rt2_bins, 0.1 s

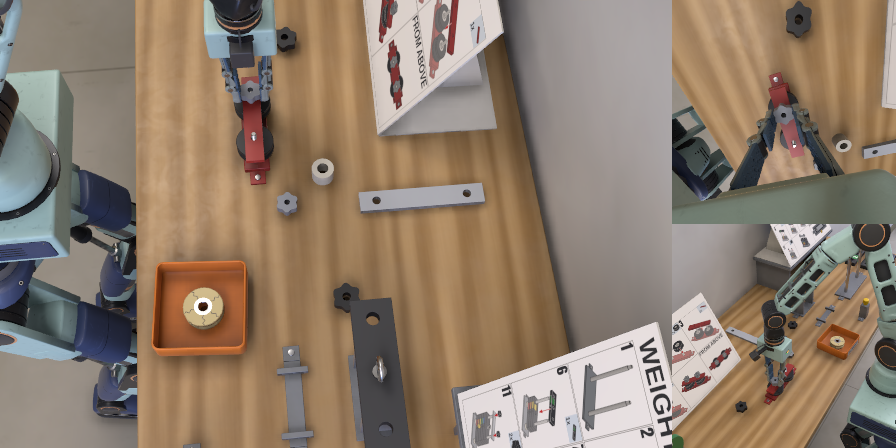R 374 138 72, 0 -1 -100, 100 -3 0, 29. Base. Camera 426 -569 1183, 5 39 -92, 100 -10 1

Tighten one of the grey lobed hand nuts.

0 128 128 128 128 128 86 220 128 128 128
